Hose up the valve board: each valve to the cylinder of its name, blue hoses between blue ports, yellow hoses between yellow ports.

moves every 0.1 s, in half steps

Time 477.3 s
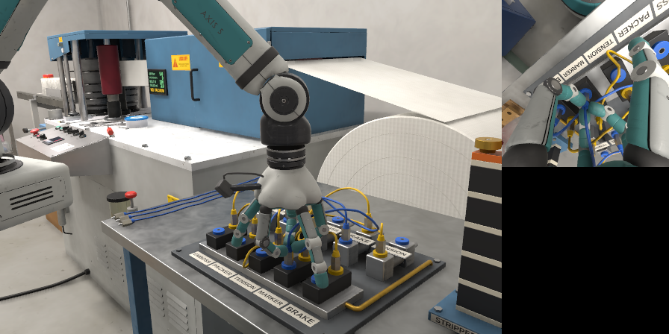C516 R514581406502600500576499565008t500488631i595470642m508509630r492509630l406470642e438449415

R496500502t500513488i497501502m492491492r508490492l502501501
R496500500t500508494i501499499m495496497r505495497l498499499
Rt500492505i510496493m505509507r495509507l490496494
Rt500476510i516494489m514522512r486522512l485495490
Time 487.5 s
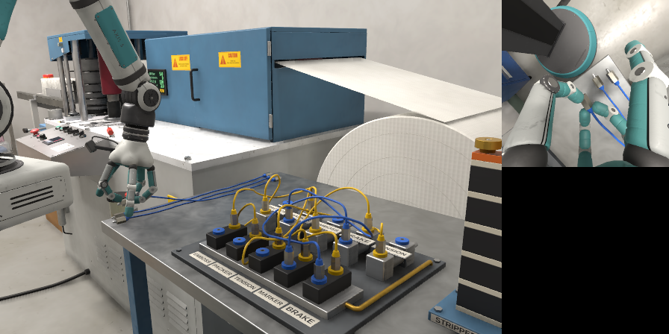C516 R425583487479597485577526559020t500482633i590471644m512514633r489514633l410471645e405438450

R517416493m494497497
R521406493
R521404493
R521404493
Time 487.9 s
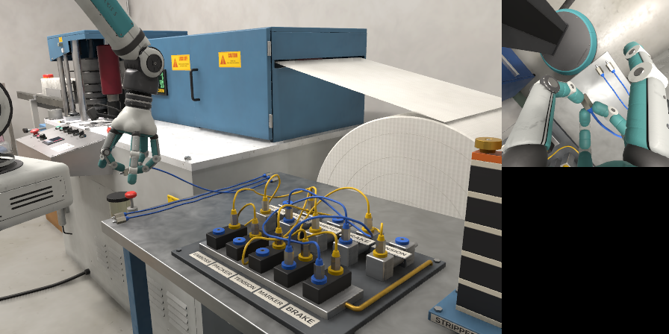C516 R429563486479597485577525559020t500482632i589471645m512514633r489514633l411471645e396433437

R524404494498498501500
R530408488
R538418476499498498500
R549436462504498494500
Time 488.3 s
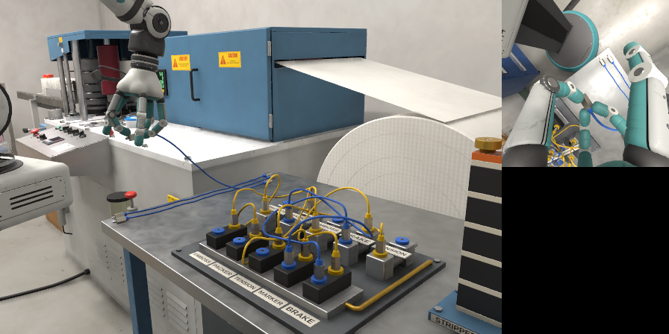C516 R436543483480597485576525560020t500482632i589471645m512514633r489514633l411471645e390431428

R562458446507500491500
R568478435508500488500
R569494432512498486500
R569502432513498484500
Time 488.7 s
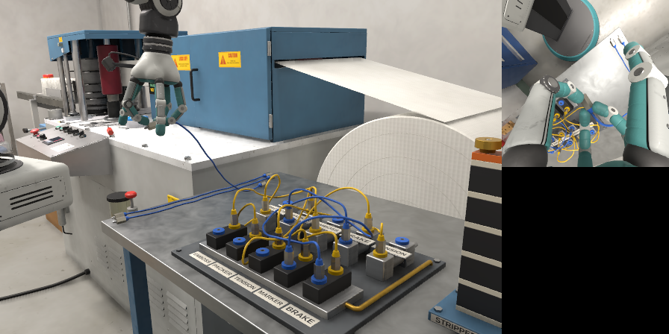C516 R451537471488599492577514562020t500482632i589471645m512514633r489514633l411471645e384430422

R571502431513498479500
R570502430515498479500
R568502430515500479500
R568504430515500479500
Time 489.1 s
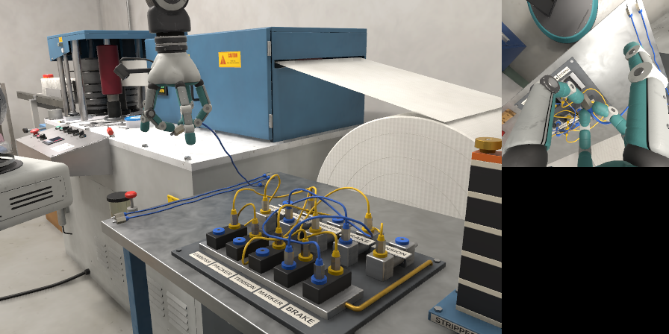C516 R466538456503600504577496563020t500482632i589471645m512514633r489514633l411471645e380430420

R571504431516498476500
R571504431516498476500m494496496r506497497
R569504432517500478500
R570504430517500478500
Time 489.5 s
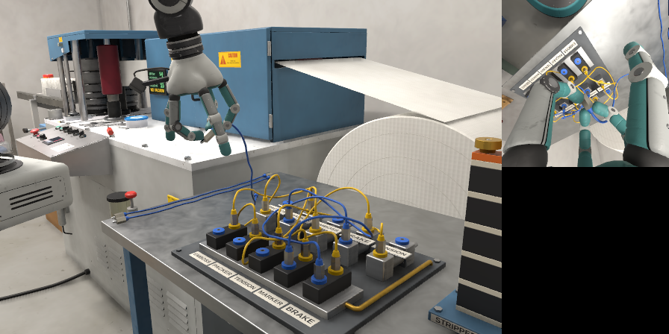C516 R482538441519597517574475562020t500482632i589471645m512514633r489514633l411471645e381430421

R570504430517500478500
R569508432517500478500
R568518435515500479500
R559538443514500481500
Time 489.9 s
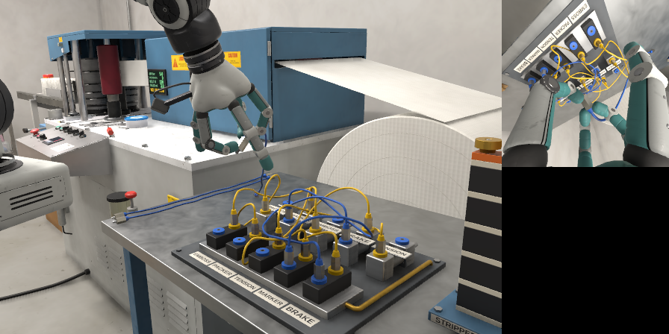C516 R498540426534590529569455558020t500483632i589471645m512514633r489514633l411471645e392431420

R544564456512500482500
R527578471511500485500
R510580487508502488500
R499570498505502491500
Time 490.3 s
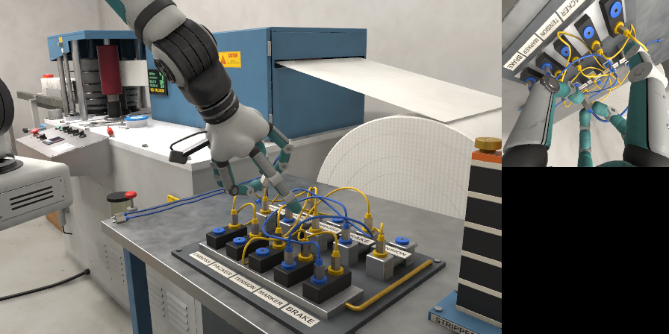C516 R506556419543582537563443553020t500483632i589471645m512514633r489514633l411471645e407434415

R496554502502500495500
R499532503
R499512503t500505496m493496495r506497496
hold
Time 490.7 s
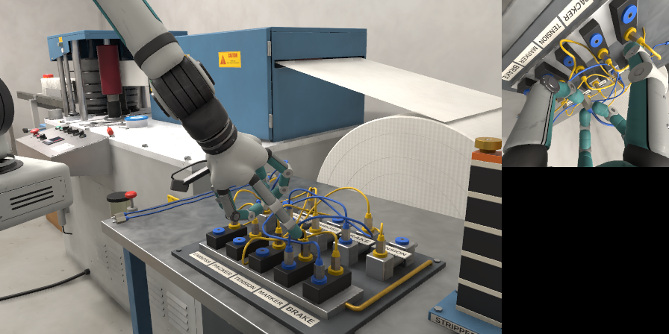C516 R505564419545581538562441552020t500483632i589471645m512514633r489514633l411471645e413436413

hold
hold
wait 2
R499498503
hold
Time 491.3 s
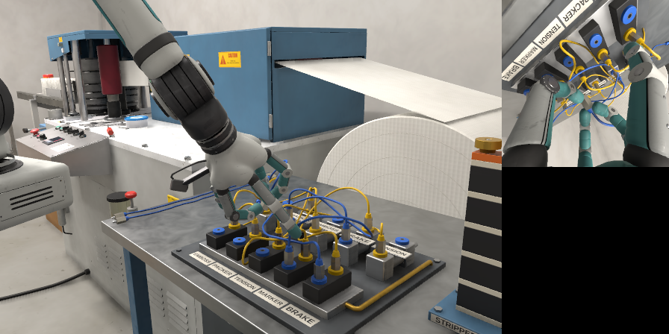C516 R505564420545581538562441552020t500483632i589471645m512514633r489514633l411471645e413436414

hold
hold
R502502488502500499500
R504504479
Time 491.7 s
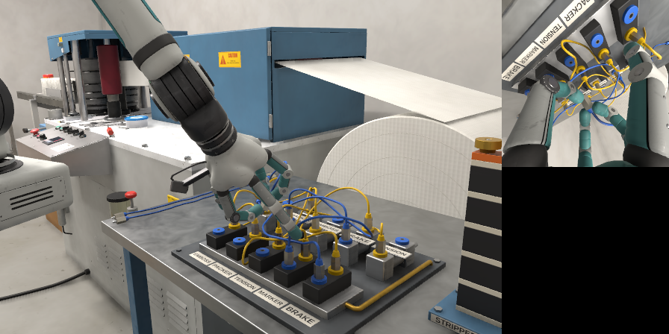C516 R506564418545581538562441552020t500483632i589471645m512514633r489514633l411471645e414436413

R504510479
R502520484
R501538491
R501552497
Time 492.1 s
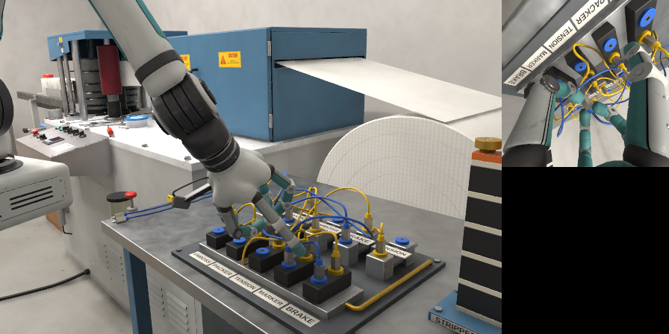C516 R506571415545581538562441552020t500483632i589471645m512514633r489514633l411471645e419438410

R500554500
R499544503
R497526508
R494510516
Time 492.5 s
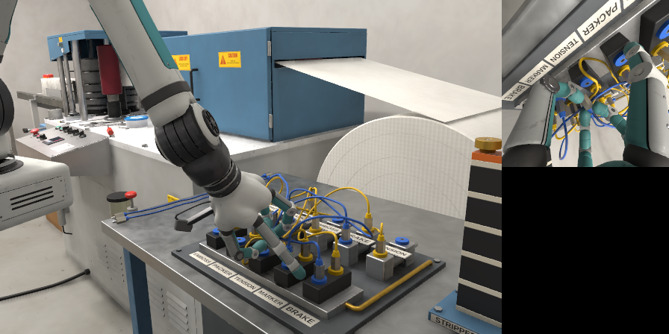C516 R506579416545581538562441552020t500483632i589471645m512514633r489514633l411471645e426442408

R492502523
R493500525t500504497m492497495r507498496
R496498517
hold
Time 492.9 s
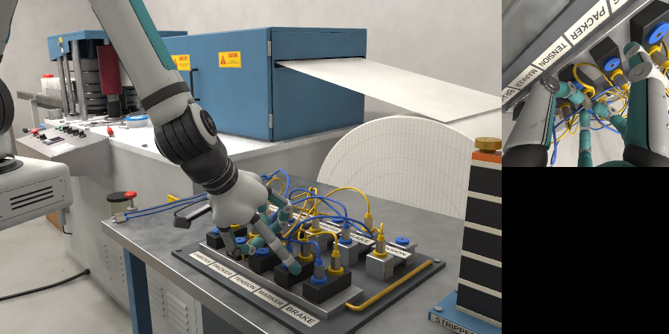C516 R505579420545581538562441552020t500483632i589471645m511515633r489514633l411471645e426442410

hold
hold
R499506498
R499512498
R497512499
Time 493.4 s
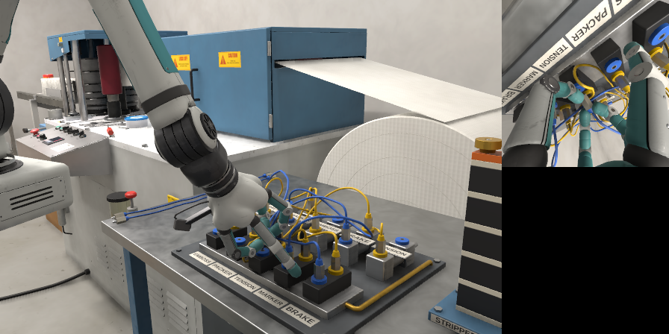C516 R505581420545581538562441552020t500483632i589471645m511515633r489514633l411471645e427443410

R496508500
R495504498
R495504498
R495504498t500503498r507497497
